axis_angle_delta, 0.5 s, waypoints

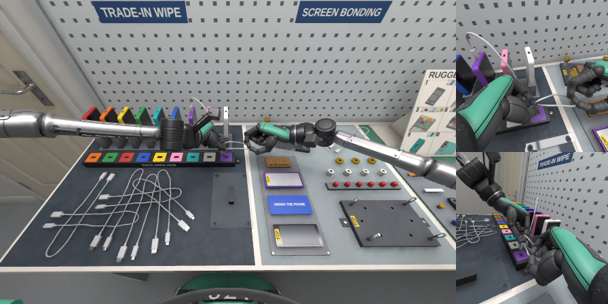R 490 -67 89, -12 63 -77, 64 64 43, 0, tips 17 40 107, 19 53 108, 6 45 65, -10 42 57, -22 41 52. L 508 16 83, 5 -56 -83, -99 -12 2, 0, tips 15 -39 124, 17 -52 125, 6 -44 67, -10 -41 60, -21 -41 54. Base. Head 0 43. Camera 118 0 488, 67 0 -74, 0 -100 0

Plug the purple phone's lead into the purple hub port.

right position: -0.2 0.1 0.0; rotation: 0.00 0.00 -1.00 2.0; gripper: 0.0; thumb: 0.1 0.5 -0.3; index: 0.1 -0.5 -0.3; middle: 0.0 -0.1 0.0; ring: 0.0 -0.1 0.1; little: 0.0 0.0 0.0
left position: 0.1 -0.7 -0.3; rotation: -0.76 -0.04 -0.64 4.5; thumb: 0.0 -0.4 -0.1; index: 0.1 0.2 -0.1; middle: 0.0 0.0 0.0; ring: 0.0 0.0 0.0; little: 0.0 0.0 0.0
base: 0.0 0.0 0.0
